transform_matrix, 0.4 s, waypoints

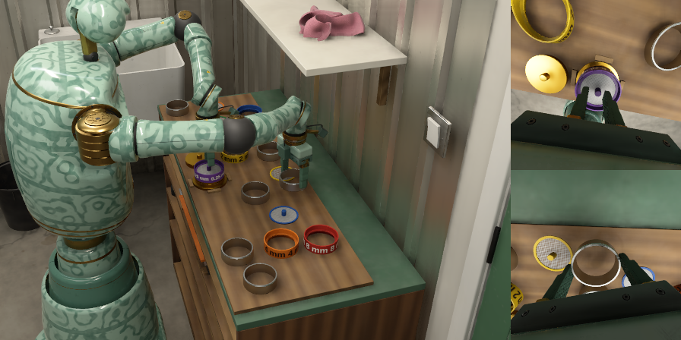R 610 -114 61, 0 -1 -100, 27 -96 1, 82. L 389 8 87, 0 0 -100, 1 -100 0, 26. Base. Camera 76 -1545 1076, 23 80 -55, 96 -28 0
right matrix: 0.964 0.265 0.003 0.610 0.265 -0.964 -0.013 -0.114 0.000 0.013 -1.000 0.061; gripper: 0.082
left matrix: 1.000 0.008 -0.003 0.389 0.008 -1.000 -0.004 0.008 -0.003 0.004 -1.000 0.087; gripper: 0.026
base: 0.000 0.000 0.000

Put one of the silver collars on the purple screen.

right matrix: 0.965 0.262 -0.008 0.553 0.262 -0.965 -0.014 -0.084 -0.011 0.011 -1.000 0.093; gripper: 0.071
left matrix: 1.000 0.017 -0.009 0.439 0.017 -1.000 0.007 0.085 -0.009 -0.007 -1.000 0.095; gripper: 0.071
base: 0.000 0.000 0.001
